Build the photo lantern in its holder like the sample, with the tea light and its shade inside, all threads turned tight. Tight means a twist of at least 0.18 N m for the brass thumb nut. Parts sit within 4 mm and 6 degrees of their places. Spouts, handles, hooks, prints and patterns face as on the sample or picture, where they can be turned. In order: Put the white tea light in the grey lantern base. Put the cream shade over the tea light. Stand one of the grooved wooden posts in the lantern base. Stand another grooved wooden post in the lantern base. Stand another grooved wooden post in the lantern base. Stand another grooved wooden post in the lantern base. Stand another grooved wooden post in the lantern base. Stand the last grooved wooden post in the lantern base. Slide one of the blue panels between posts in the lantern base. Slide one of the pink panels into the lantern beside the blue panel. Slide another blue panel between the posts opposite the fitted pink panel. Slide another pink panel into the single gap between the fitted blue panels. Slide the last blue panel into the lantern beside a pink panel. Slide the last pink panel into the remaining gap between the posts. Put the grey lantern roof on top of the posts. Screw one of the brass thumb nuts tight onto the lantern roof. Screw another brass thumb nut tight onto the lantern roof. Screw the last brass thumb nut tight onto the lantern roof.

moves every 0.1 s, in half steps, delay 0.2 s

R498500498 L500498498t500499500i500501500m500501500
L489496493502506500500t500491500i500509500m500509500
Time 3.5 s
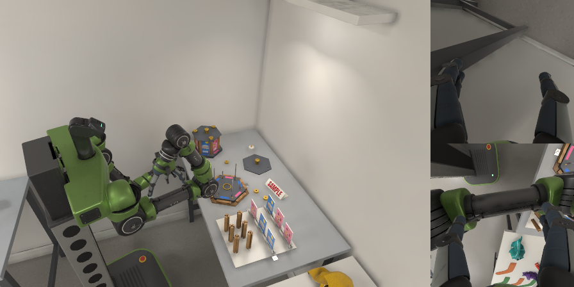C536 R446701456500600500583500557126t500425646i512574647m488574647e484726483 L423849625528588539424545453126t500575645i512426647m488426647e368801544

L475490486504514498500t500488500i500512500m500512500
L447482472508528495500t500489500i500511500m500511500
L422470459510542495500t500489500i500511500m500511500
L399462447508554497500t500489500i500511500m500511500
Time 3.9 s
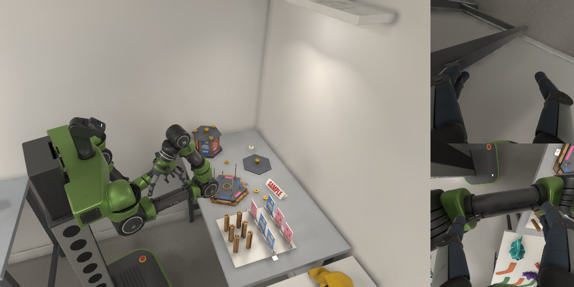C536 R446701456500600500583500557126t500425646i512574647m488574647e484726483 L420847623532587538421547459109t500564646i512437647m488437647e364803541

L387456442506562501500t500489500i500511500m500511500
L380456438503564508500t500489500i500511500m500511500
L380456436499566514500t500489500i500511500m500511500
L380454436498566518500t500489500i500511500m500511500
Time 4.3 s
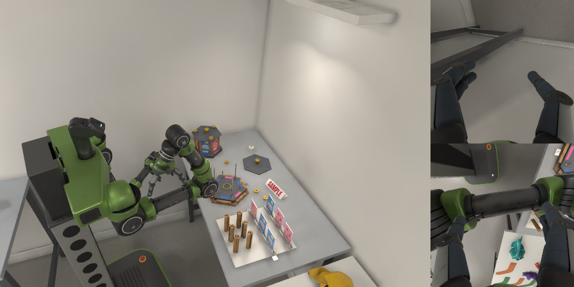C536 R446701456500600500583500557126t500425646i512574647m488574647e484726483 L402840614544585529413548490084t500551646i512450647m488450647e352806527

L382454436496566522500t500489500i500511500m500511500
L382454436496564524500t500499500i500501500m500501500
L382454436494564527500t500491498i500507499m500507499
L384456436496562528500t500496500i500504500m500504500
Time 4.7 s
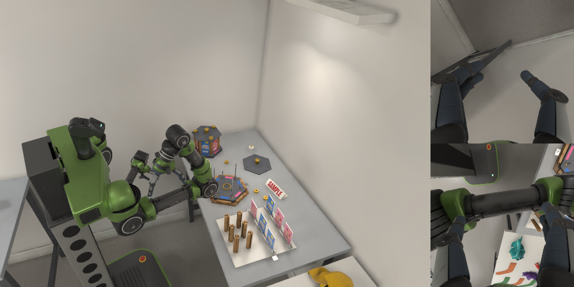C536 R446701456500600500583500556126t500425646i512574647m488574647e484726483 L382833602541591511411538524061t500540646i512461647m488461647e346807517

L388458439496560528500t500491499i500507499m500507499
L405464448498552524500t500482496i500515498m500515498
L428472460500540520500t500501500i500501500m500501500
L456482474501524512500t500505501
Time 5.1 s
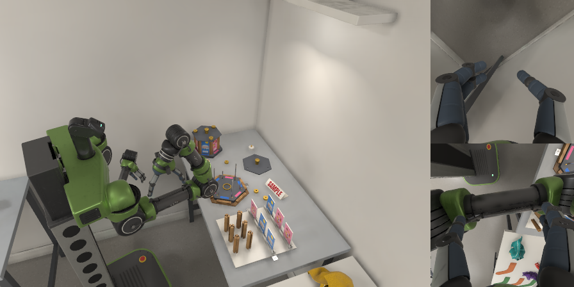C536 R446701456500600500583500557126t500425646i512574647m488574647e484726483 L362826592528596497420525554044t500530644i512469646m488469646e345807509

L477490486501512508500
hold
hold
hold
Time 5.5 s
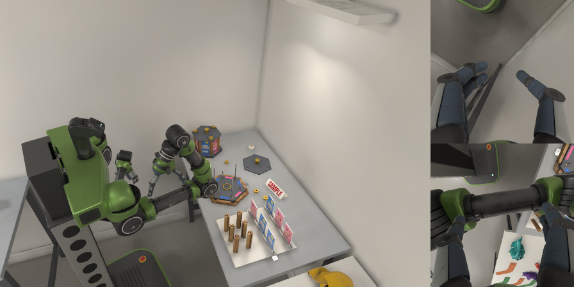C536 R446701456500600500583500556126t500425646i512574647m488574647e484726483 L357823589522597494424521562050t500534645i512467646m488467646e345806506

hold
R498496498 L500496500
R500488498e500490498 L500490498e500490502
R500476498e500478498 L500478498e500478502
R498464498e500466498 L500464498e500464500
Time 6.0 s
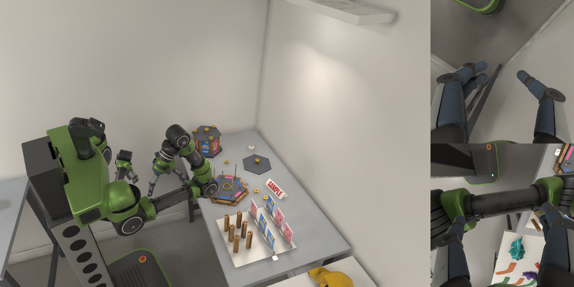C536 R446700456500600500583500557126t500425646i512574647m488574647e484725483 L357823589521598494424520562051t500535645i512467646m488467646e345806506

R498454496e500456500 L498452498e500454502
R498444496e500444500 L498442500e501450506
R498438498e502440500 L498438500e501448508
R498438498e500440500 L500438500e501448508
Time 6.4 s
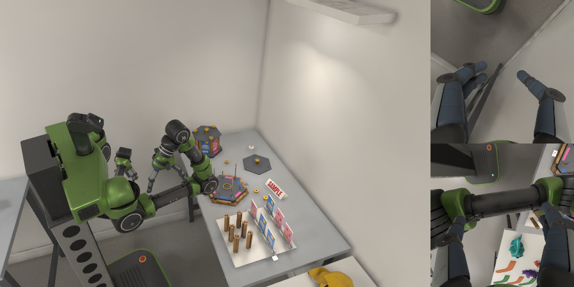C536 R446693456500600500582500557126t500425646i512574647m488574647e484718483 L357816589521598494424520562051t500535645i512467646m488467646e345799506

R498442498e500446500 L500444498e500448504
R498446498e500448500 L500446498e500448502
R500450498e500452500 L500450498e500448500
R500448498e500452500 L498448498e500448502
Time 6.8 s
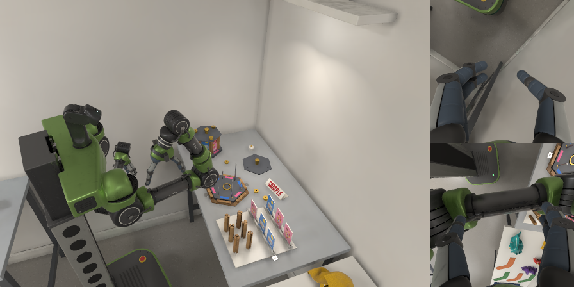C536 R446683456500600500583500557126t500425646i512574647m488574647e484708483 L357806589521597494424520562051t500535645i512467646m488467646e345790507

R500450498e500452500 L498450498e500448500
R498448498e500450500 L498446498e500448502
R498450498e500452500 L500448498e500448502
R498450498e500452500 L500450498e500448500
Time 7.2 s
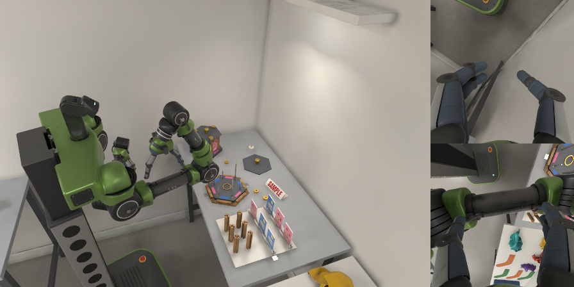C536 R447674456500600500583500557126t500425646i512574647m488574647e484699483 L357797589521597494424520562051t500535645i512467646m488467646e345781507

R498450498e500452500 L500450498e500448502
R498448498e500450500 L498448498e500448502
R498446498e500448500 L498446500e500448504
R498448498e500450500 L498446500e500448502
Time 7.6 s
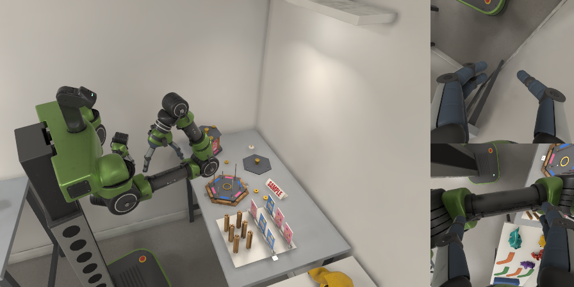C536 R446666456500600500583500556126t500425646i512574647m488574647e484690483 L357788589521597494424520562051t500535645i512467646m488467646e345773507

R498448498e500450500 L500446500e500448502
R498448496e500450498 L500448498e500448500
R498448496e500450498 L500448498e500448502
R498450496e500452498 L498450498e500448500
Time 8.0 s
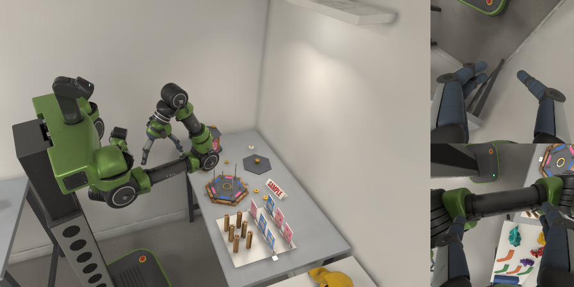C536 R446657456500600500583500557126t500425646i512574647m488574647e484681483 L357779589521597494424520562051t500535645i512467646m488467646e345764507

R500452498e500454500 L498452498e500448500
R500456498e500460498 L498458498e500448496
R498466498e498470498 L498466498e499454494
R498478498 L500478498e500468496
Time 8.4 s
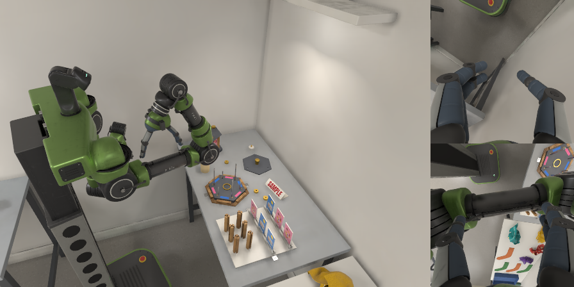C536 R447648456500600500583500557126t500425646i512574647m488574647e484673483 L357771589521597494424520562051t500535645i512467646m488467646e345755507

R498490498
hold
hold
L512490503502506500500
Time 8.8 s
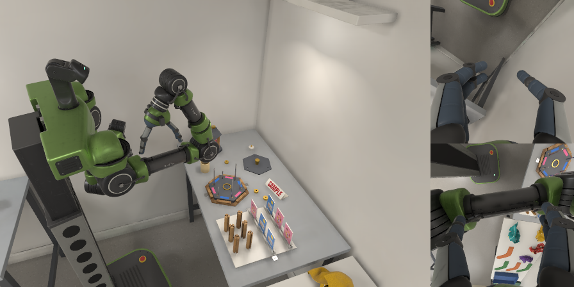C536 R447646456500600500583500556126t500425646i512574647m488574647e484671483 L357769589521597494424520562051t500535645i512467646m488467646e345751506

L533478509504514502500
L564462521506524503500
L591448528508534505500
L612438536512542505500
L622432538514548505500
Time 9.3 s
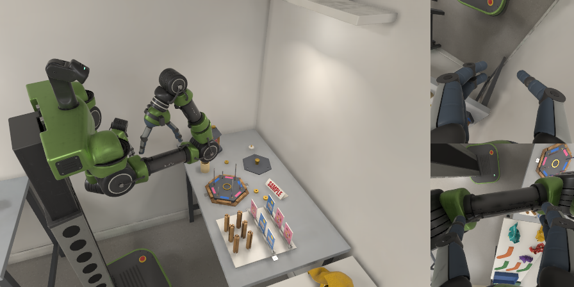C536 R446646456500600500583500557126t500425646i512574647m488574647e484671483 L364765591519598495430518569051t500535645i512467646m488467646e345752512

L626430539514548505500
L628428539514548505500
L628428539512548505500
L628428539510548503500
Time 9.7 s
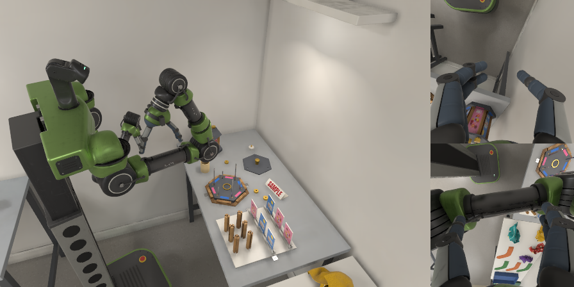C536 R447646456500600500583500557126t500425646i512574647m488574647e484671483 L384754598514599498451509587051t500535645i512467646m488467646e353751528

L628428539508546503500
L628428541506544503500
L628428541505544506500
L626428541503544508500
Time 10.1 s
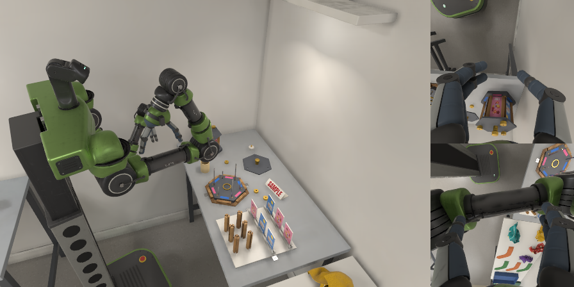C536 R447646456500600500583500557126t500425646i512574647m488574647e484671483 L406742605511599500477502597051t500535645i512467646m488467646e368746543

L626428539503542508500
L626428539503542508500
L624430537503540508500
L615434534503538508500
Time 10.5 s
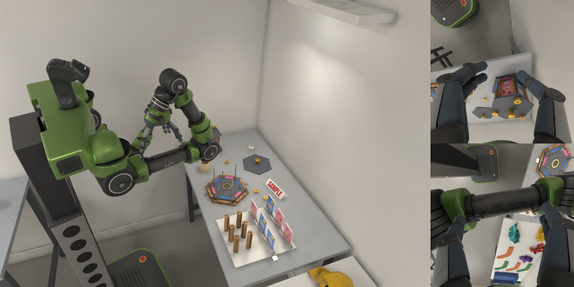C536 R447646456500600500583500557126t500425646i512574647m488574647e484670483 L428730612506600499503501600051t500535645i512467646m488467646e385735555

L593446528503530506500
L564462521502522504500
L535478511
hold
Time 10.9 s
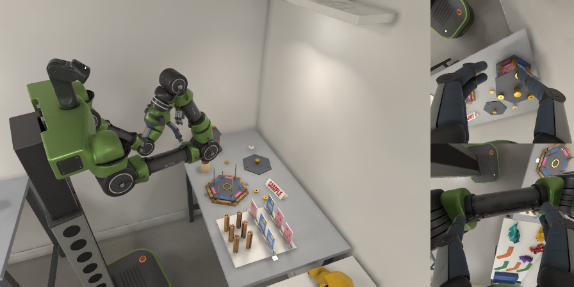C536 R447646456500600500583500557126t500425646i512574647m488574647e484670483 L447720618500600499524500597051t500535645i512467646m488467646e398724562

hold
hold
hold
hold
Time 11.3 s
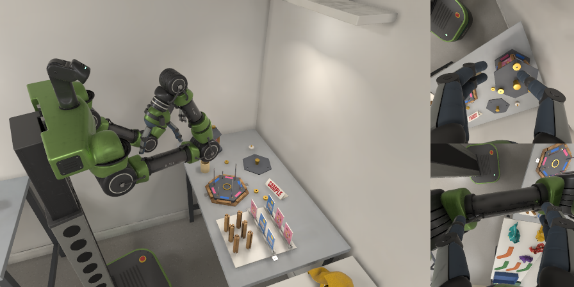C536 R446646456500600500583500557126t500425646i512574647m488574647e484670483 L450718620500600500527500596051t500535645i512467646m488467646e399723563

hold
L498498496
L496496496
hold
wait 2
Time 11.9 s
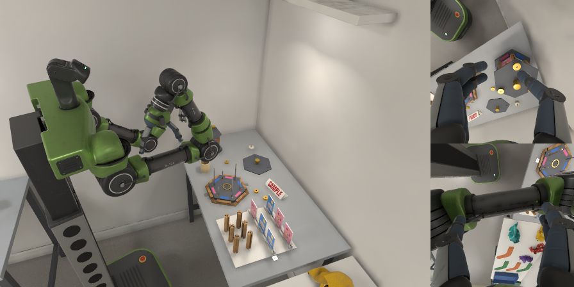C536 R447646456500600500583500556126t500425646i512574647m488574647e484670483 L450718619500600500527500596051t500535645i512467646m488467646e399723562

hold
B505502494
B514505484
B525508473
B534510464
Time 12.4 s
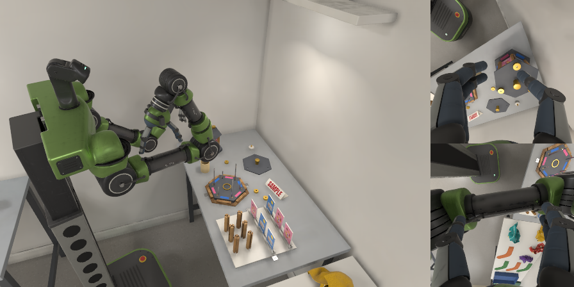C536 R447646455500600500583500555126t500425646i512574647m488574647e486670483 L452717619500600500528500596051t500535645i512467646m488467646e402723564

B541512456
B546514451
B548514448
B547514448
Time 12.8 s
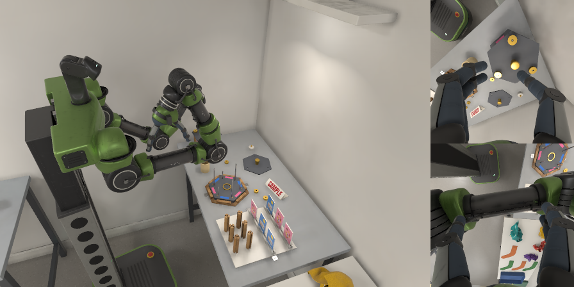C536 R457646459500600500589500546126t500425646i512574647m488574647e499671480 L481718620500600500539500592051t500535645i512467646m488467646e426722571

B544513451
B540512456
B533509463
B525507473
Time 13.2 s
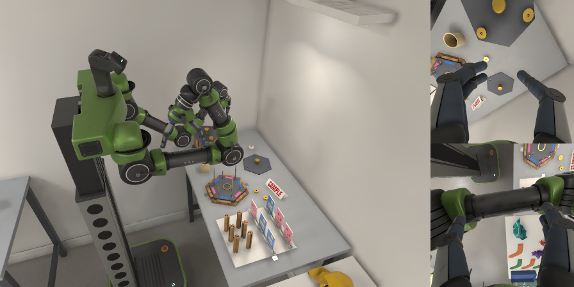C536 R469646460500600500595500531126t500425646i512574647m488574647e514670475 L517718616500600500552500585051t500535645i512467646m488467646e455723576

B515505484
hold
hold
hold
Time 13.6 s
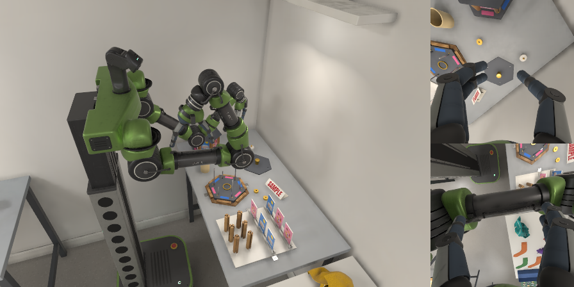C536 R475646460499600500597501525126t500425646i512574647m488574647e519670472 L535718612500600500558500581051t500535645i512467646m488467646e466723576

hold
hold
hold
hold
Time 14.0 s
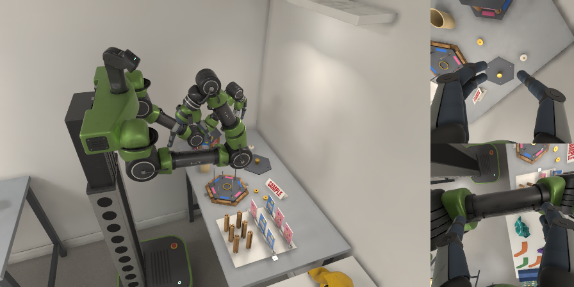C536 R473646460500600500597500525126t500425646i512574647m488574647e519670472 L533717612500600500558500581051t500535645i512467646m488467646e466723576

hold
hold
hold
hold
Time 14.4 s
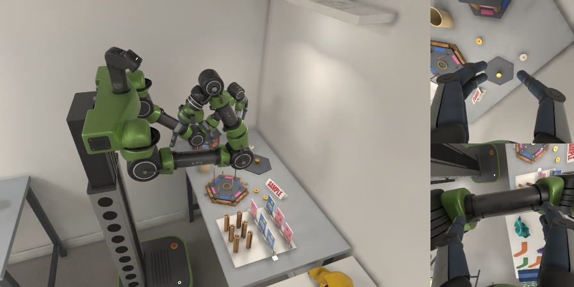C536 R475646460500600500597500525126t500425646i512574647m488574647e519670473 L534718612500600500558500581051t500535645i512467646m488467646e466723576

hold
L506514505500502500500
L515532513500504500500
L528562526500506500500
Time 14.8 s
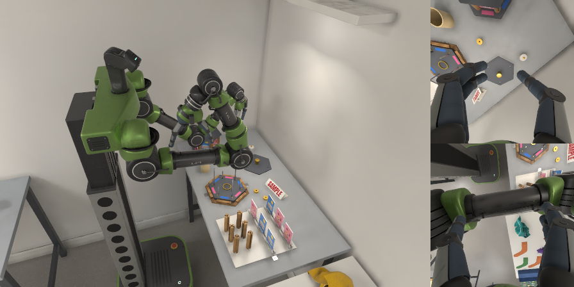C536 R474646460500600500597500525126t500425646i512574647m488574647e519670472 L534718612500600500558500581051t500535645i512467646m488467646e466723576

L543588536500510500500
L552608544500512500500
L558620547500512498500
L560624549500512498500
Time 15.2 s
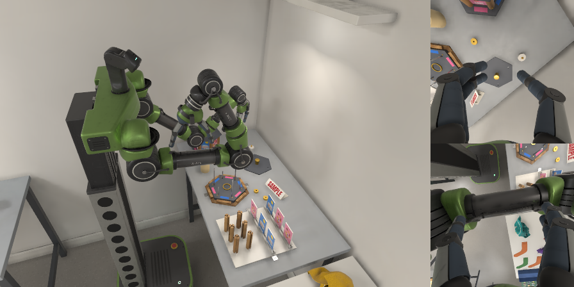C536 R474646460500600500597500525126t500425646i512574647m488574647e519670472 L539729617499600500562500579051t500535645i512467646m488467646e464724578

L563624551502512498500
L560622549502514498500
L556620545502512498500
L543604534502510498500
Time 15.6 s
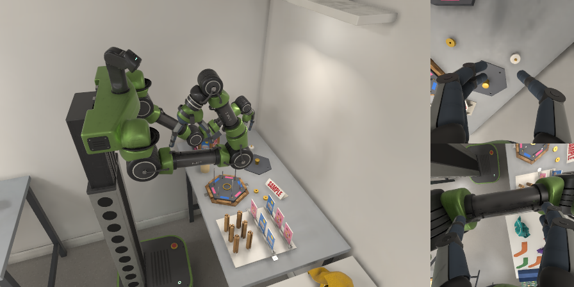C536 R474646460500600500597500525126t500425646i512574647m488574647e519670472 L550750625499600500567501574051t500535645i512467646m488467646e464723580

L530584525
L515556513500504498500
L505532506
hold
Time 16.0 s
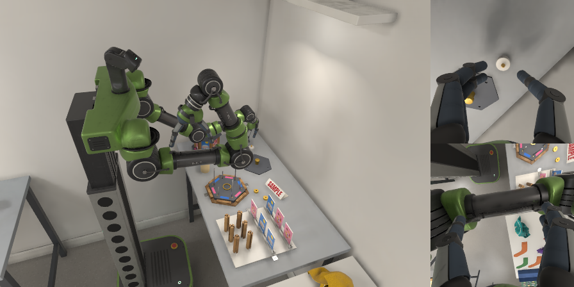C536 R474646460500600500597500525126t500425646i512574647m488574647e519670473 L558767631499600500571501570051t500535645i512467646m488467646e467719583

hold
hold
hold
hold
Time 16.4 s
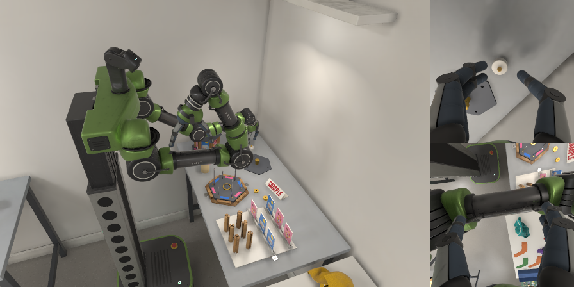C536 R474646460500600500597500525126t500425646i512574647m488574647e519670473 L558770632500600500572501570051t500535645i512467646m488467646e467719583

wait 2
L501498492
L503500488502500498500
L505500484
L503500486
hold
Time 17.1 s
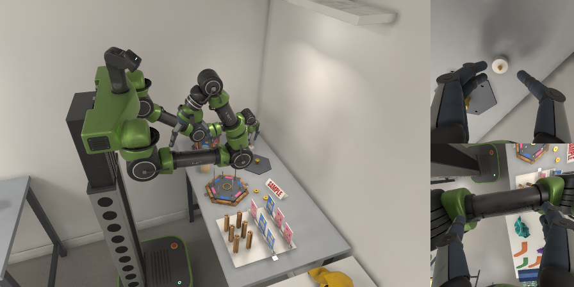C536 R474646460500600500597500525126t500425646i512574647m488574647e519670473 L559771631500600500572500570051t500535645i512467646m488467646e467719582

hold
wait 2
L498498498
hold
hold
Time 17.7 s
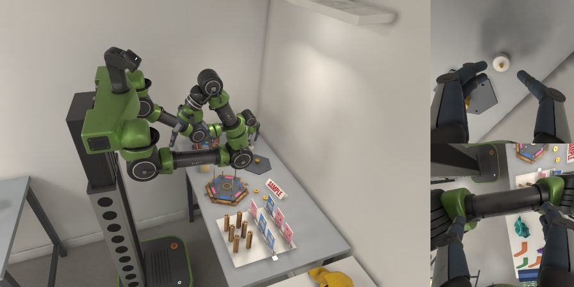C536 R474646460500600500597500525126t500425646i512574647m488574647e519670472 L559771630500600500572499570051t500535645i512467646m488467646e467719582

L498510498500502500500
L496522498
L496540498
L496550498t500496500i500504500m500504500
L496546498t500488500i500512500m500512500
L498532498500500500500t500497500i500502500m500502500
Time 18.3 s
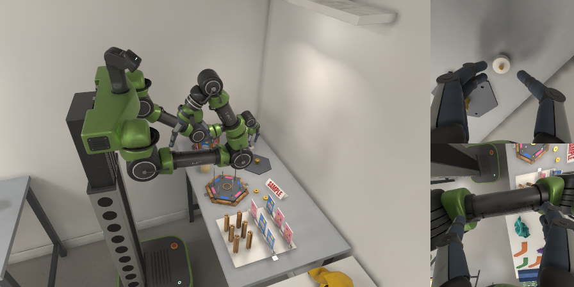C536 R474646460500600500597500525126t500425646i512574647m488574647e519670472 L559775629500600500572500569051t500535645i512467646m488467646e467720582

L498516498t500498500i500502500m500502500
Lt500498500i500502500m500502500
Lt500494499i500505499m500505499
Lt500497500i500503500m500503500
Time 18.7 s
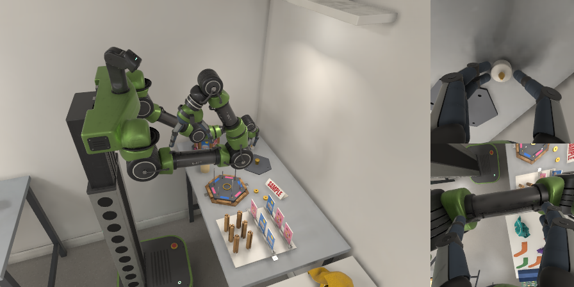C536 R474646460500600500597500525126t500425646i512574647m488574647e519670472 L559781629500600500572500569040t500529646i512472647m488472647e467719582

Lt500499500
Lt500496499i500503500m500503500
Lt500492498i500506499m500506499
Lt500490497i500507498m500507498
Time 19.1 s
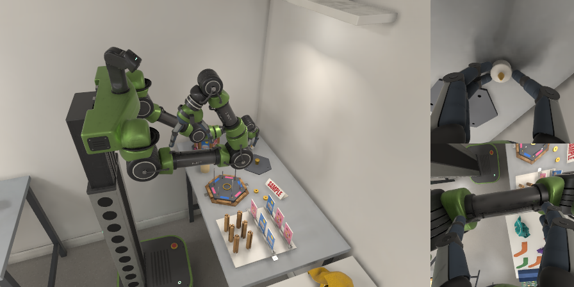C536 R474646460500600500597500525126t500425646i512574647m488574647e519670472 L559781629500600500572500569032t500525645i512476646m488475646e467719582

Lm500507498
Li500507498m500508498
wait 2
R498496498 L498496500
R498488498e500494500 L498488500e506482503
R496478498e500482500 L498476498e506470503
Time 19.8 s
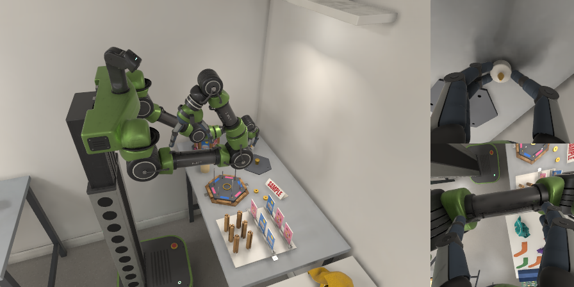C536 R474646460500600500597500525126t500425646i512574647m488574647e519670473 L559781629500600500572500569029t500523645i512477646m488477646e467719582

R496464498e500468500 L496460498e504456502
R496452498e500456500 L496448498e504446502
R498440498e500444500 L496436498e504440502
R498432498e502438500 L498430498e506438501
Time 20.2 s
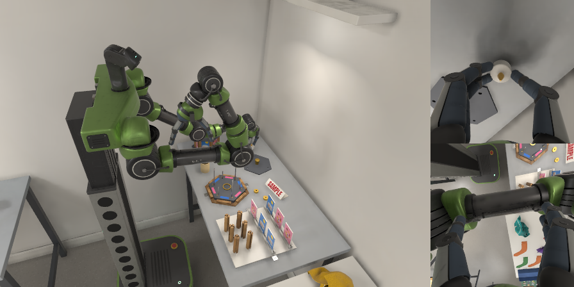C536 R474641460500600500597500525126t500425646i512574647m488574647e519665473 L559777629500600500572500569029t500523645i512477646m488477646e467714582

R498436498e502440500 L498434498e506438501
R498442498e500446498 L498440498e506438501
R498442498e500448498 L498440498e506438501
R498442498e500448498 L498440498e506438501
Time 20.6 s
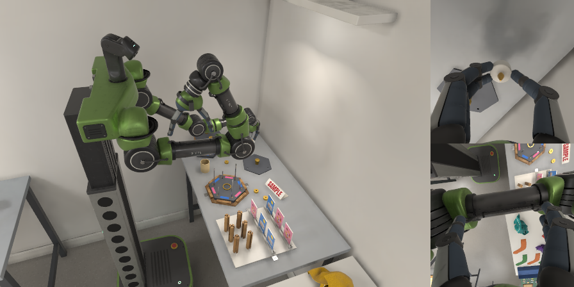C536 R474630460500600500597500525126t500425646i512574647m488574647e519654473 L559766629500600500572500569029t500523645i512477646m488477646e467704582

R496442498e500448500 L498442498e506438501
R496444498e500450500 L496442498e506438501
R496446498e500450500 L496444498e506438501
R498446498e500452498 L496444498e506438503
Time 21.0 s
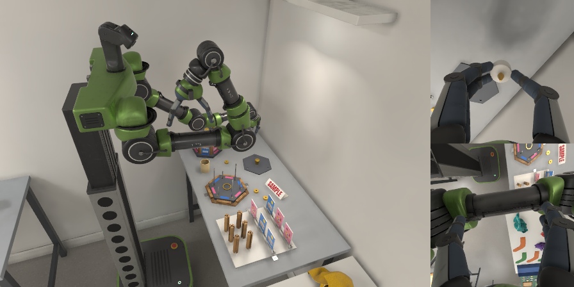C536 R474621460500600500597500525126t500425646i512574647m488574647e519644473 L559756629500600500572500569029t500523645i512477646m488477646e467695582

R498444498e500450498 L498442498e506438503
R498444498e500448498 L498442498e506438503
R498444496e500450498 L498442498e506438503
R496444496e500448498 L498442498e506438503
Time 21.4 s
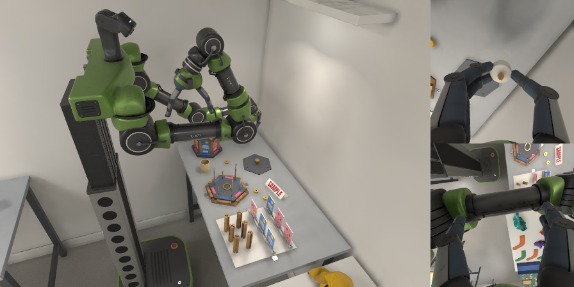C536 R474611460500600500597500525126t500425646i512574647m488574647e519634473 L559747629500600500572500569029t500523645i512477646m488477646e467685582

R496446498e500450500 L498444498e506438503
R496450498e498456500 L496446498e506438503
R498458498e498464500 L496456498e506436503
R498470498 L496468498e506452503
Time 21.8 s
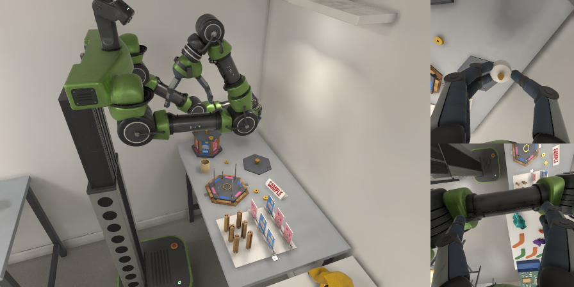C536 R474602460500600500597500525126t500425646i512574647m488574647e519625473 L559737629500600500572500569029t500523645i512477646m488477646e467676582

hold
L498492498
R498496498
hold
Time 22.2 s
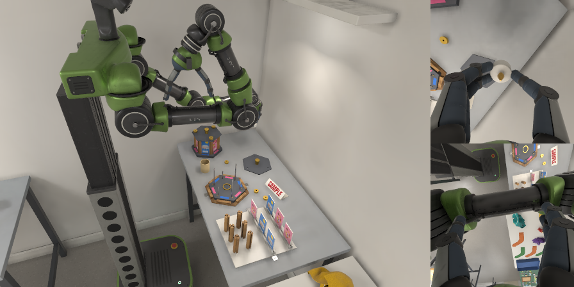C536 R474597460500600500597500525126t500425646i512574647m488574647e519622473 L559733629500600500572500569029t500523645i512477646m488477646e467671582

hold
hold
L496496498
L491498491
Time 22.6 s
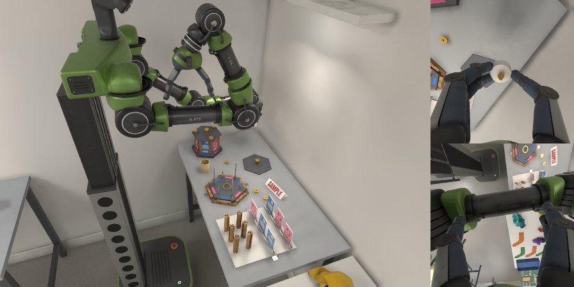C536 R474597460500600500597500525126t500425646i512574647m488574647e519622473 L559733629500600500572500569029t500523645i512477646m488477646e467671582

L486498475500502500500
L473502446500504500500
L462504413500506500500
L448508386500508500500
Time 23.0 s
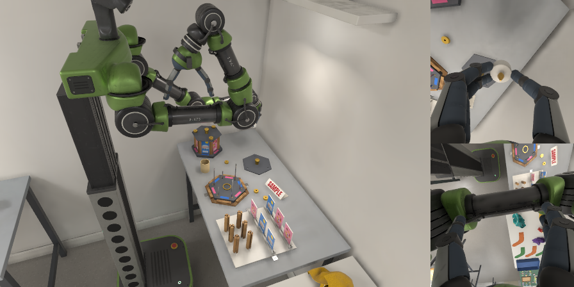C536 R474597460500600500597500525126t500425646i512574647m488574647e519621473 L558733626500600500573500569029t500523645i512477646m488477646e464674579

L440508369500510500500
L436510363500512500500
L436510359498512502500
L436512361498510502500
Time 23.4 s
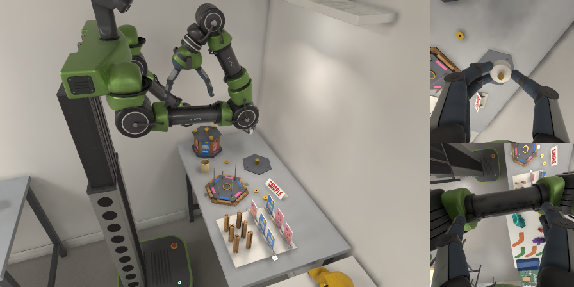C536 R474597460500600500597500525126t500425646i512574647m488574647e519621473 L549735605501600501576499564029t500523645i512477646m488477646e452687568

L436510361498510502500
L436512361500510500500
L436510361500512500500
L436512361498512500500
